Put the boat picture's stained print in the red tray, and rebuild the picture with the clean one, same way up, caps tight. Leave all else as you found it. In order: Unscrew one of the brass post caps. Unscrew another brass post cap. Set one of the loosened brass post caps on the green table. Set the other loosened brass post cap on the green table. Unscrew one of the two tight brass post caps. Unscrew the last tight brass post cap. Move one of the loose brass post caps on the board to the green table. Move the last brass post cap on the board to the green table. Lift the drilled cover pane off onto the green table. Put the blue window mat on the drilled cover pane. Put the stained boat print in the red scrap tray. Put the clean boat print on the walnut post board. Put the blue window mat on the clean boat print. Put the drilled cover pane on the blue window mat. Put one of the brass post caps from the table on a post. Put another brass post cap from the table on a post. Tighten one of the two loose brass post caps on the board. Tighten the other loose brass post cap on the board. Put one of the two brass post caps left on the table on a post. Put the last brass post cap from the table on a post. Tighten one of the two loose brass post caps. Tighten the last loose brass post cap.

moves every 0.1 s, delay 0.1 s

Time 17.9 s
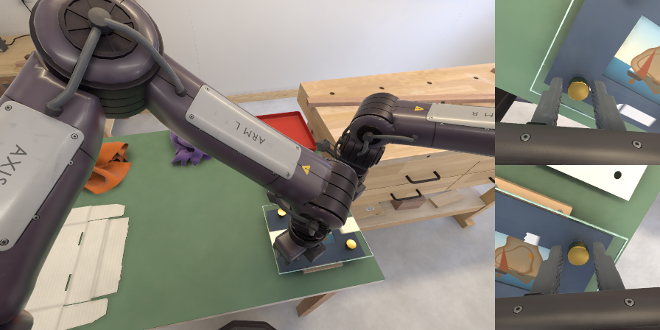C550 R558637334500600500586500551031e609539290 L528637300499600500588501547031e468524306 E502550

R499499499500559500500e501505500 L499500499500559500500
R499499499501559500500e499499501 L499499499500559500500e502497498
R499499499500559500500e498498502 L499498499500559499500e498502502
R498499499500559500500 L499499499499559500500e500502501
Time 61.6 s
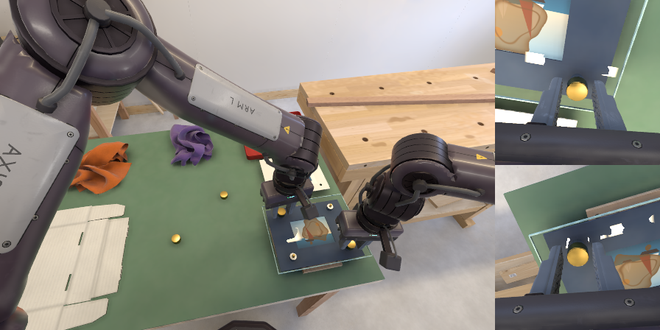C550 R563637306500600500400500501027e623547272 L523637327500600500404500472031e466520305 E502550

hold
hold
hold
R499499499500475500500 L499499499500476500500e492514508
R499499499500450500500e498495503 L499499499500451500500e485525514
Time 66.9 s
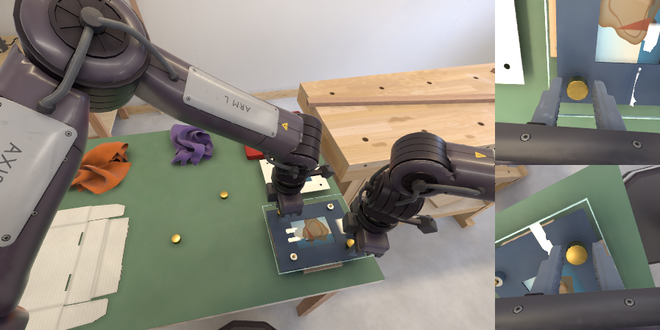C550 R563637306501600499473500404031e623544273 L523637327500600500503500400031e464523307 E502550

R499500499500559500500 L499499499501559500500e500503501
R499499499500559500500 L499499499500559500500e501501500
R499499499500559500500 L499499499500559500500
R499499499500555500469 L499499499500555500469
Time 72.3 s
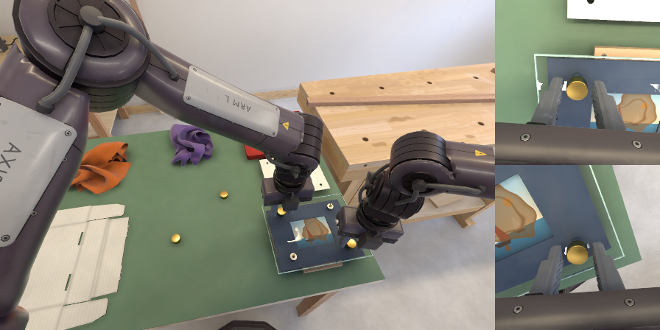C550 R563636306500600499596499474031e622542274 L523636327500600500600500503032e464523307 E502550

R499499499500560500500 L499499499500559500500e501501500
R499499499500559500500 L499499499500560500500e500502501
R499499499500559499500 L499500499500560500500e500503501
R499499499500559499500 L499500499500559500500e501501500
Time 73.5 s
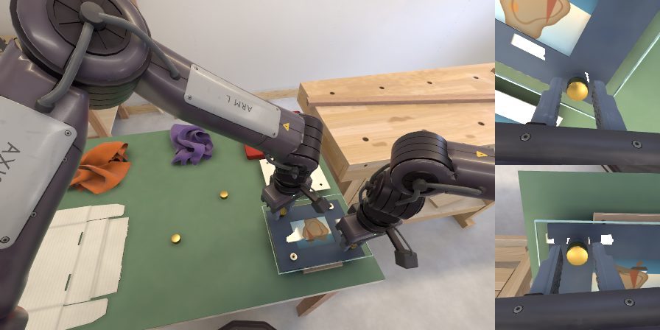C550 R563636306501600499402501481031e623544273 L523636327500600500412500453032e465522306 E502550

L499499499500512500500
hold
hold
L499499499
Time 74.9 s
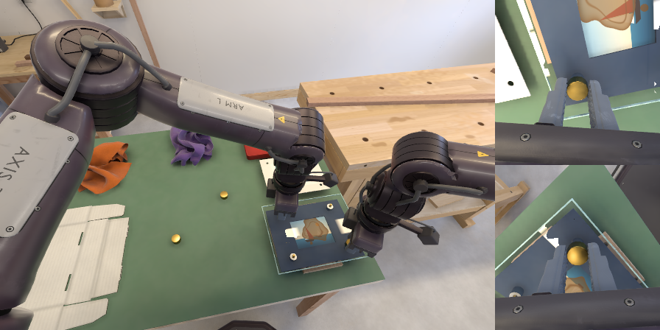C550 R563636306500600500468500405021e623542273 L523636327500600500498500400022e458533311 E502550

R499500498500440500500e498496502 L499499499500441500500
R499500498499440500500 L499499499500441500500
R499500498499441500500 L499499499500441500500e500507501
R499500498500441500500e498496502 L499499499500441500500e500502500
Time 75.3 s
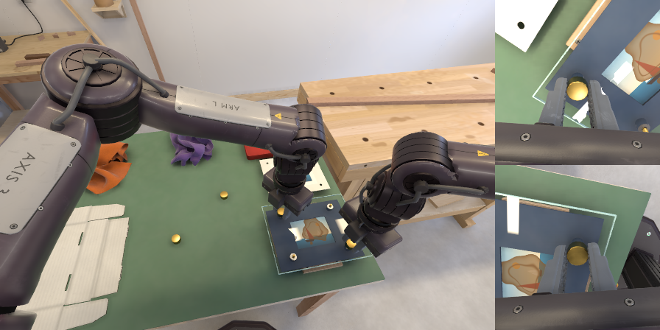C550 R563636306500600500554500416021e622540273 L523637327500600500576500435022e456540312 E502550

R499500498500440500500 L499499499500440500500e501500500
R499500498499440500500 L499499499500440500500e501501500
R499500498499441500500 L499499499500441500500e501501500
R499500498500441500500 L499499499500441500500e504498499
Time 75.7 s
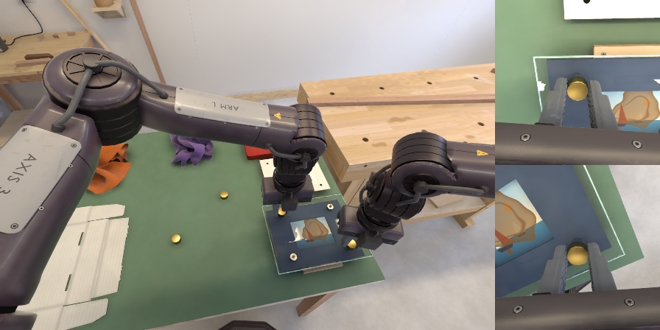C550 R563636306500600500599500490021e622538274 L523636327500600500598500520022e456540312 E502550

R499500498500441500500 L500499499500441500500e501501500
R499500498500441500500 L500499499500441500500e501502500
R500500498500440500500 L500499499500441500500e503498499
R500500498500440500500 L499499498500440500500e501500500
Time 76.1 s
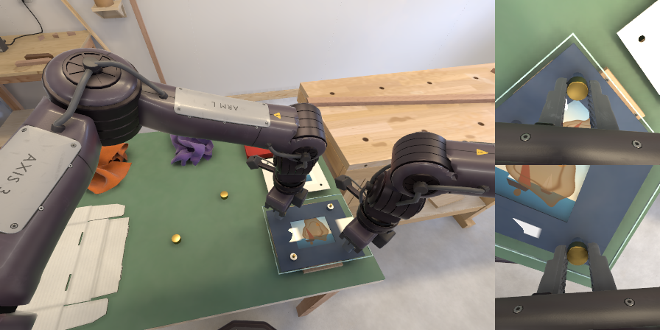C550 R563636306500600500571500571021e621537274 L523636327500600500546500589022e456540312 E502550

R499500498500441500500 L499499498500441500500e502501500
R499500499499441499500e500504502 L499499499500441500500e502499501
R500500499499441499500 L499499499500441500500e501502500
R500499499500445500500 L500499499500445500500e501501500
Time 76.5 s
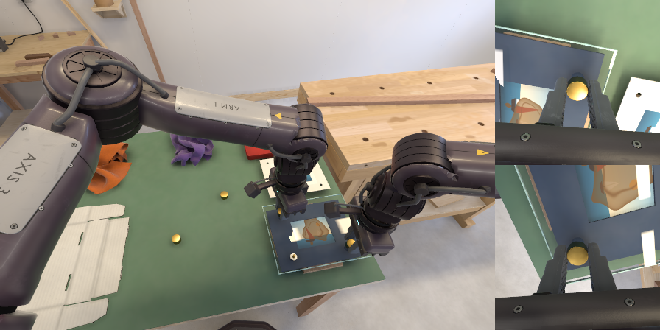C550 R563636306500600500488500599021e621536274 L523636327500600500460500592022e456539312 E502550

R499498499500465500500 L499498499500465499500
R499496499 L499495499e501495499
R499493499500498500500 L499493499500498500500e501494499
R500492499 L499493499
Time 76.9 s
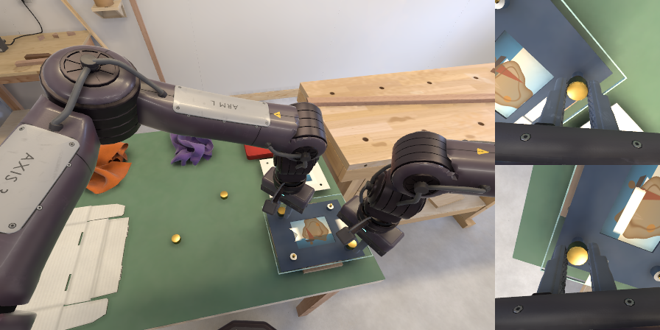C550 R563635306500600499440501580021e621536274 L523635327500600500419500559022e456538312 E502550

hold
L499498499
hold
hold
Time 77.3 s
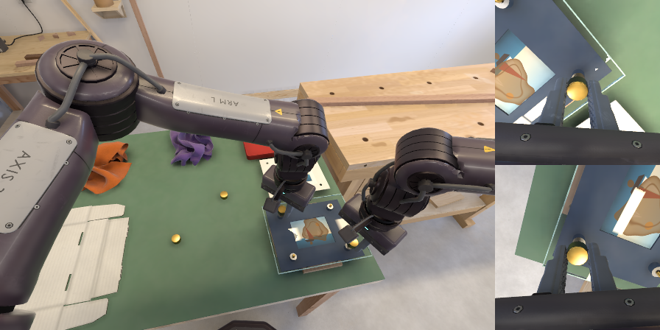C550 R563634306500600500439500580021e621535273 L523634327500600500419500558022e456538312 E502550

R492497500500505500500 L492497500500506500500
R484494502500512500500 L484495502500513500500
R469493505500523499500 L469494505500526500500
R456493508500533499500 L456493507500538500500e466482498
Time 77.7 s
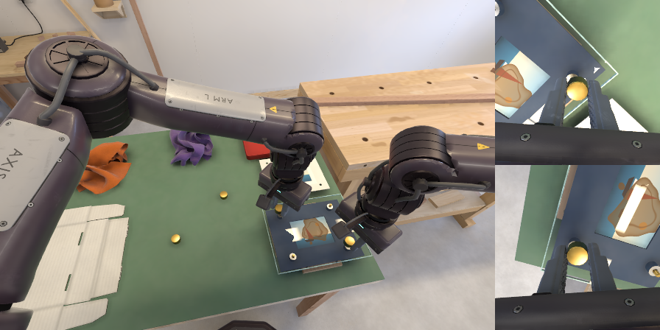C550 R560633307500600499447500585021e619534276 L520633328500600500425500566022e452536312 E502550

R447493509501540500500 L447493510500546500500e460477494
R443493510501544501500 L443494510500550500500e460478491
R443495509501545501500 L443495509500552500500e461479488
R443497509500546500500e448497533 L443496510500552500500e464481486
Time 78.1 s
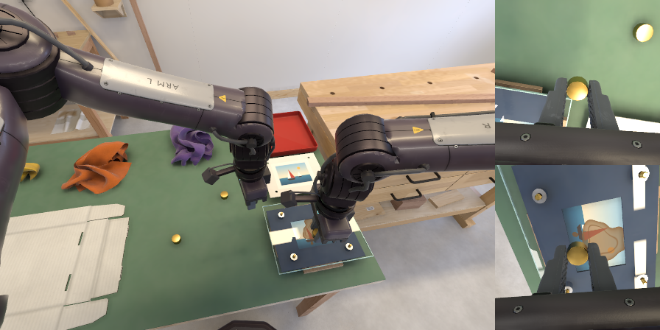C550 R539630310501600500501500600021e604532293 L499630331500600500481500598022e436527309 E502550

R443500510500546500500e444496529 L443499510500552501500e467484485
R442502511501546500500e446504524 L443502510500553501500e471486485
R442504510501546500500e445505519 L443504510500553500500e474488484
R445506509501545500500e446507514 L445505510500551500500
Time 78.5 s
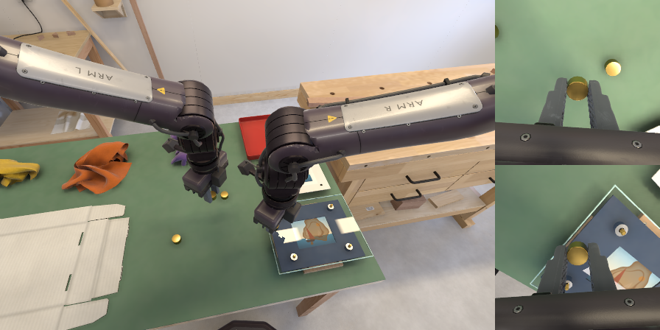C550 R514630315501600499564500577021e580532305 L474630336500600500556500583022e421519302 E502550

R452509508501540501500e454513509 L452509508501545500500e475504490
R462514506500532501500 L461514507501537500500e473519495
R477521504500520501500 L476521503500524501500e480528501
R490525502501510500500 L489524502500512501500e489530506
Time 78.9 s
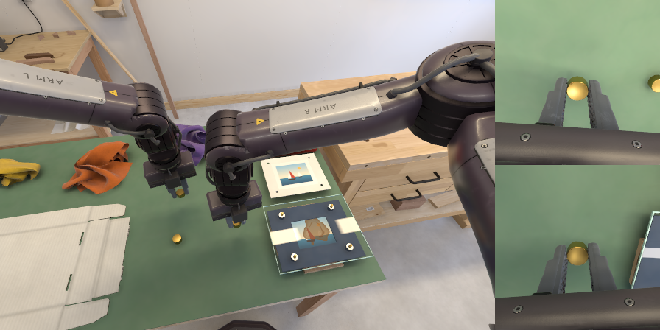C550 R493635319501600499596500528021e560537310 L453635340501600500595499530022e410520297 E502550

R499524501 L498524500e494528507
R502519500 L501519499e497524506
R501513498 L501513498e498518504
R501509498 L500508499e499514503
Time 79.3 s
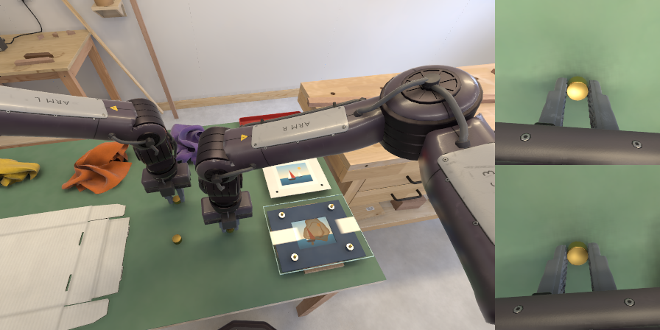C550 R490645319501600500598499519021e556544310 L450645340500600500598500519022e406532299 E502550

R501505499 L501504499e499510502
R501502499 L501502499500501500500e499507501
hold
hold
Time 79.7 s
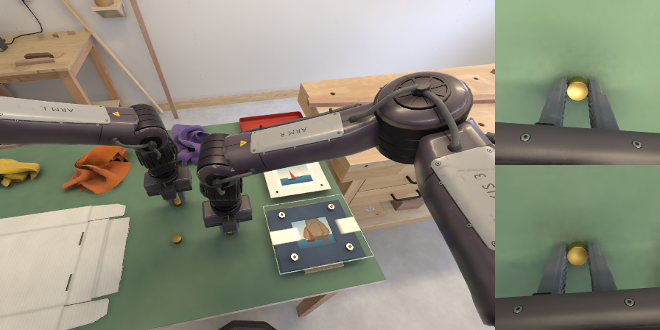C550 R490648319501600500598499519021e555545311 L450648340500600500598500519022e404536299 E502550

hold
hold
R501499499
hold
hold
hold
R501499499500500500510 L501500499500500500510
L501500499500500500509
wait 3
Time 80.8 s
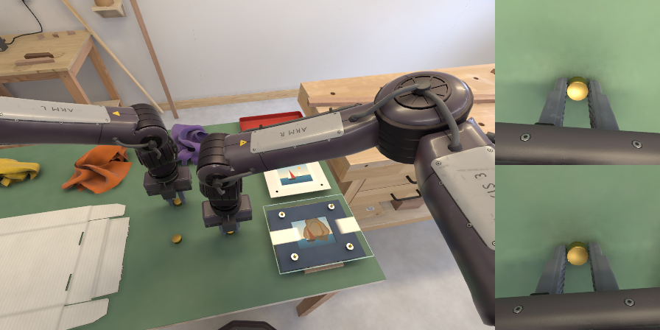C550 R490647319501600500598499519031e555545311 L450648341500600500598500519023e404536299 E502550

hold
L501498499
R501495499 L501493499e498502499
R501488499 L501486499e493502496
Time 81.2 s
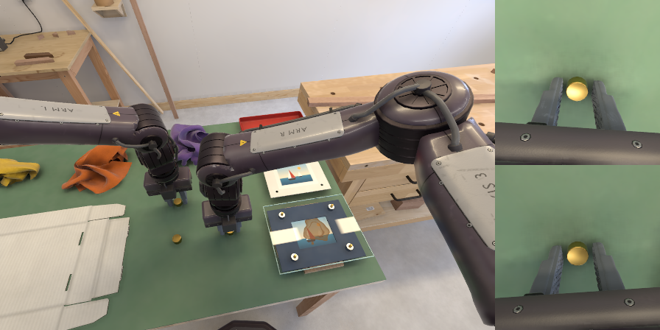C550 R490647319501600500598499519031e555545310 L450647340500600500598500519031e404536299 E502550

R504477499500499501500 L502476497501501500500e494497495
R507468499500497500540 L505467496501503500540
R519469500501491500540 L513468493501509501540
R533475500502484501540 L522475488502517501540
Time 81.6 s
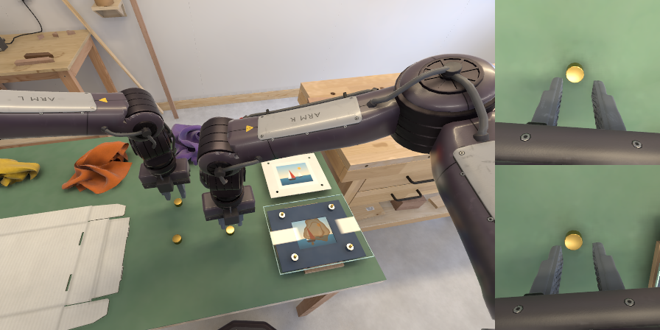C550 R492637320500600500597499523031e558540310 L452637340501600501599499515031e401534296 E502550

R546484501503477502540 L532484484503523500540
R555491502504472502540 L538491481504528500540
R559495501504470502540 L541495480504530499540
R558495501503470502533e557489474 L541495479504530499536e519492509
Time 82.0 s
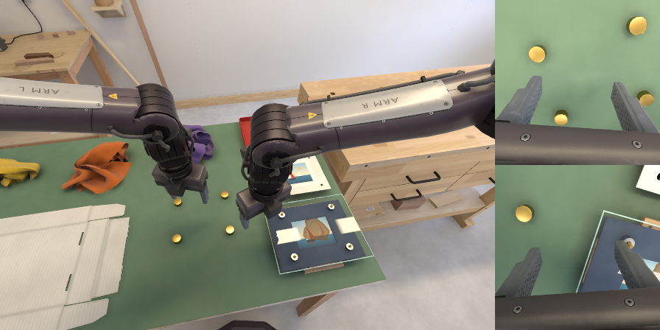C550 R512631321497600505583500556084e578532306 L466631333501600506598500478081e405529298 E502550

R557496501503470503500e556492468 L541496479504530498500e521492509
R557498501502470503500e555497463 L541498479504530497500e521495510
R557500500502470503500e550503460 L541500479504530497500
R557502500502470504500e546510457 L541502478503530497500
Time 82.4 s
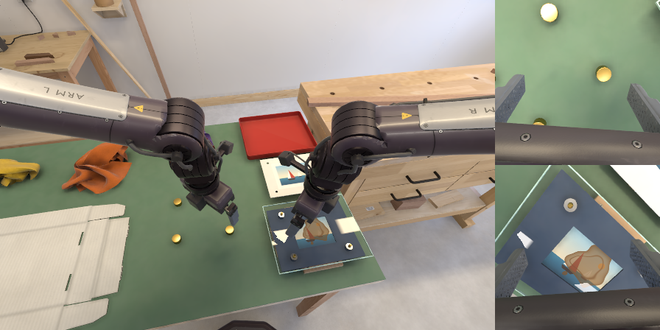C550 R537629322489599506550500587110e603529292 L484630324508599510577500437110e413526302 E502550

R557503500501469504500e542520457 L541503478502530496500
R557504500501469504500e534524460 L541504478502530496500
R553505499500472503500e523517468 L537505479502527496500
R547505499500475503500e514514477 L532505481502524496500
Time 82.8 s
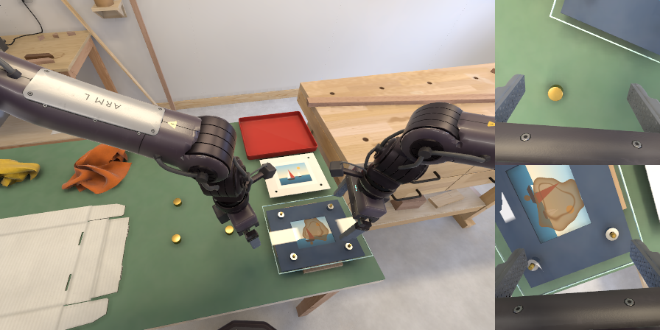C550 R562631322481598501506501600110e622536273 L501631315517598508541500409110e423526307 E502550

R533503499500481502500e508512487 L523504487501518497500
R519502499500488501500 L513502492500511498500
R508501499 L505501495500505499500
R502500499
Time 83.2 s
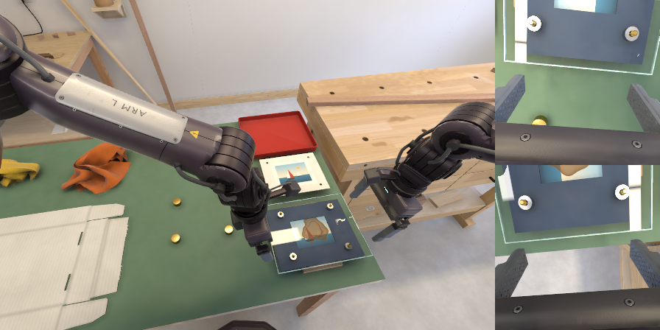C550 R575633322478597496482500598110e626541265 L510633311522598504519500402110e430527309 E502550

R499499499500500500500
hold
hold
R499502499 L500502500
R499505499 L500505500
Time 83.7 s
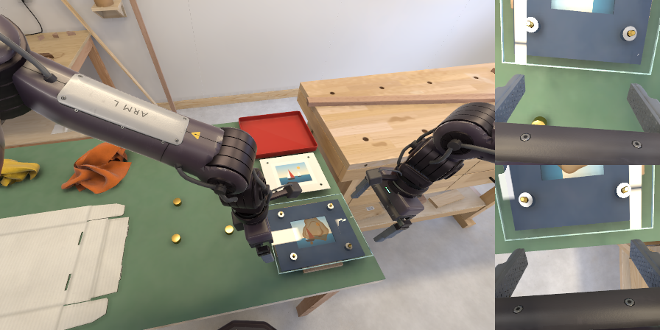C550 R575633322478597495482501598110e627541265 L511633310522597504519500402110e431527309 E502550

R498509500 L500509499
R498512500 L500512499
R498512499 L500513499
R498510498501499500500 L501511499
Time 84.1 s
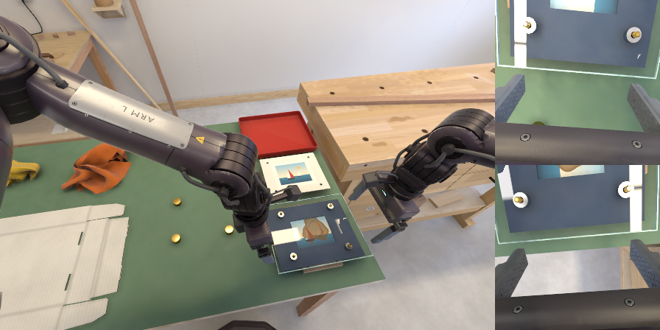C550 R575637323478597495482501598110e626542266 L511637311522598504519500402110e432530310 E502550

R496506498 L502506500
R496503498 L502503499
R495500499 L503501499
R495499499 L503500500
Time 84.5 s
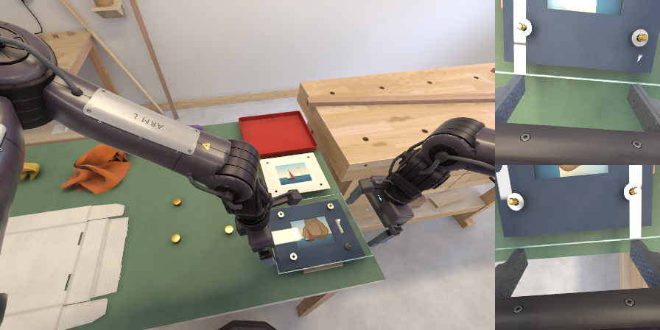C550 R574640322478597496481500598110e626543267 L512640311522597504519500402110e434532311 E502550

R495499499 L503499500
R495499498 L503499500500500499500
hold
hold
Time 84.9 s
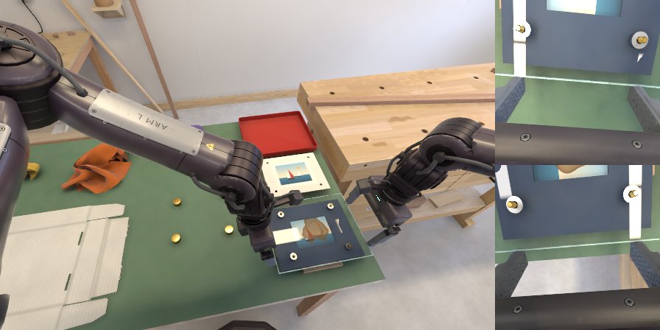C550 R574640322479598496481500598110e626543268 L513640311521598504519500402110e435532311 E502550

R495498498 L504497500
R495496498 L504495500
R495491498 L504491500
R495487498 L503486500
R495484498 L503483500
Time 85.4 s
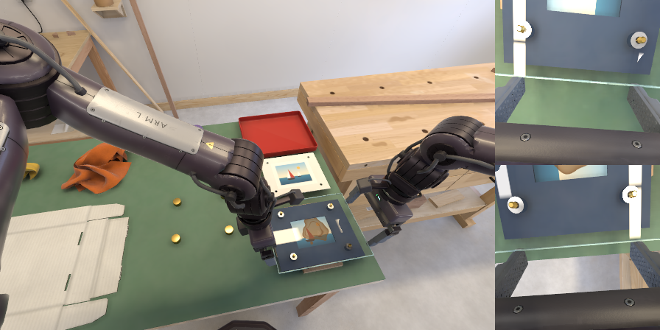C550 R573639322479598496481500598110e626542267 L513639311521598504519500402110e435532311 E502550

R495483498 L503482500
R495485498 L504485500
R495489498 L504489500
R495494498 L504493500
